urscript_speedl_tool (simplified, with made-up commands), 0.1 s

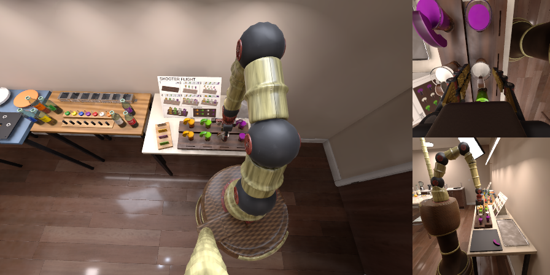R 122 936 475, 0 100 0, -3 0 -100, 61. Camera 1040, 0 90 44, 100 0 0

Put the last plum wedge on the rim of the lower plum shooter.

speedl(in_tool([0.059, -0.017, -0.202, 0.11, -0.16, 0.21]), a=5)
rq_move(88)
